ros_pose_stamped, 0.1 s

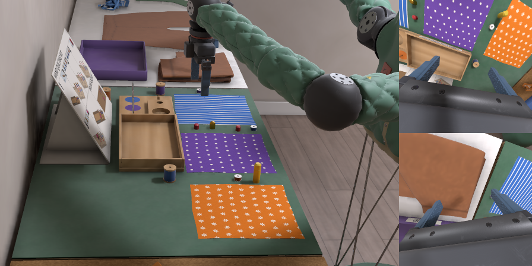R 546 -674 146, -1 8 -100, -34 94 8, 110. L 730 0 248, 0 0 -100, 0 100 0, 110. Camera 1134 1622 891, -22 -88 -43, -97 22 6
right_pose: {position: {x: 0.5456, y: -0.6743, z: 0.1461}, orientation: {x: -0.172, y: 0.984, z: 0.039, w: 0.004}}
right_gripper: {position: 0.1100}
left_pose: {position: {x: 0.7299, y: 0.0000, z: 0.2483}, orientation: {x: 0.000, y: -1.000, z: -0.001, w: 0.001}}
left_gripper: {position: 0.1100}

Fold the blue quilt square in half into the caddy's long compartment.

right_pose: {position: {x: 0.5410, y: -0.6656, z: 0.1382}, orientation: {x: -0.199, y: 0.979, z: 0.045, w: 0.006}}
left_pose: {position: {x: 0.7299, y: -0.0001, z: 0.2484}, orientation: {x: 0.000, y: -1.000, z: -0.001, w: 0.001}}
